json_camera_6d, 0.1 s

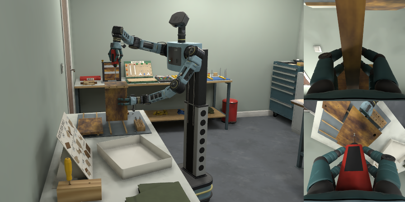R -280 -312 2287, -11 99 12, 73 17 -67, 35, tips 18 -26 130, 19 25 130, -19 25 130, -19 -25 130. L -257 1 2365, -98 4 -19, 19 23 -95, 8, tips 19 9 130, 19 -16 130, -19 -16 130, -19 9 130. Base. Camera 759, 0 -97 -24
{"right": {"position": [-0.280, -0.312, 2.287], "rotation": [0.679, -0.011, 0.734, 0.725, 0.166, -0.668], "gripper": 0.035, "thumb": [0.018, -0.026, 0.130], "index": [0.019, 0.025, 0.130], "middle": [-0.019, 0.025, 0.130], "ring": [-0.019, -0.025, 0.130]}, "left": {"position": [-0.257, 0.001, 2.365], "rotation": [-0.010, 0.973, 0.232, 0.193, 0.230, -0.954], "gripper": 0.008, "thumb": [0.019, 0.009, 0.130], "index": [0.019, -0.016, 0.130], "middle": [-0.019, -0.016, 0.130], "ring": [-0.019, 0.009, 0.130]}, "base": [0.000, 0.000, 0.000]}

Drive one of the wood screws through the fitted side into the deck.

{"right": {"position": [-0.279, -0.310, 2.288], "rotation": [0.679, -0.011, 0.734, 0.725, 0.167, -0.668], "gripper": 0.020, "thumb": [0.018, 0.001, 0.119], "index": [0.020, -0.020, 0.102], "middle": [-0.018, -0.019, 0.103], "ring": [-0.018, 0.019, 0.102]}, "left": {"position": [-0.255, 0.001, 2.366], "rotation": [-0.014, 0.973, 0.229, 0.194, 0.228, -0.954], "gripper": 0.000, "thumb": [0.019, -0.022, 0.109], "index": [0.019, 0.031, 0.089], "middle": [-0.019, 0.030, 0.092], "ring": [-0.019, -0.035, 0.086]}, "base": [0.000, 0.000, 0.000]}
